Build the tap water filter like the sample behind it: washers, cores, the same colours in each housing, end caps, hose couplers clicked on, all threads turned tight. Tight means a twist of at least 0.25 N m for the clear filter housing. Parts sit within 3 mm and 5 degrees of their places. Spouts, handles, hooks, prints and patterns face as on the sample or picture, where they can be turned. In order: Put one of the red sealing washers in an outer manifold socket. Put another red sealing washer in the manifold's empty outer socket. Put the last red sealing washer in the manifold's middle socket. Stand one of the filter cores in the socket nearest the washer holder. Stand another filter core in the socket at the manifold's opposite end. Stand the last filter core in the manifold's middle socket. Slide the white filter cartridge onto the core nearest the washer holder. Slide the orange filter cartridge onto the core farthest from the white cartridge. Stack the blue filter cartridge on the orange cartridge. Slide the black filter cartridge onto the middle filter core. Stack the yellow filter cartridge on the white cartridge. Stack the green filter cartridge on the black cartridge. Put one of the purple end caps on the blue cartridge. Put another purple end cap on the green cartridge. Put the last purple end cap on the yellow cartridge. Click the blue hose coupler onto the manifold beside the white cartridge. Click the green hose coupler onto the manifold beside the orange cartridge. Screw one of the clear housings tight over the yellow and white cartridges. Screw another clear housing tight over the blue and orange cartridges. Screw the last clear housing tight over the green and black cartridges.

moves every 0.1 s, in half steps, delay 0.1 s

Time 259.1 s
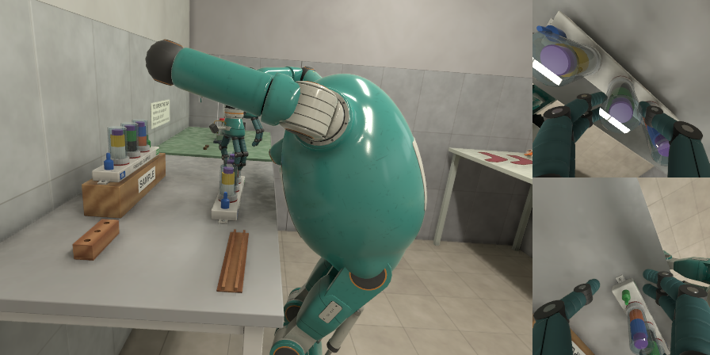C516 R484556578499600501591501459059t500461645i512538647m488538647e541495626 L476565517499600499446500584042t500531645i512471647m488471646e445494450

L504500502500610500500
L504500502500610500500
L504500502500610500500
L506500501500612500500
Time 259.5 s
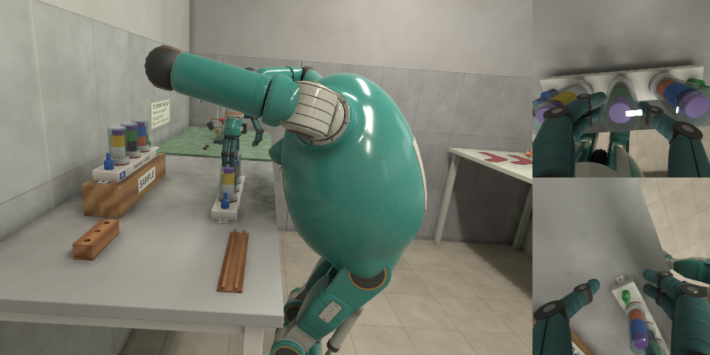C516 R484556578500600501591501459059t500461645i512538647m488538647e541495626 L476565517499600499524501597042t500531645i512471647m488471646e444497450

L504500499500612500500
L504500499500610500500
L504500499499610498500e497508499
L504500499499610498500
